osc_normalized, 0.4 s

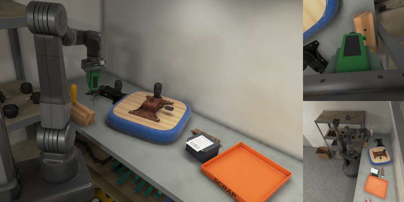R 293 317 1182, -2 15 -99, -98 -21 -1, 42. Base. Camera -21 -822 1711, 45 76 -47, 88 -46 9

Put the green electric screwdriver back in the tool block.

[-0.271, 0.119, -0.070, -0.002, 0.000, 0.226, 0.42, 0.000, 0.000, 0.000]
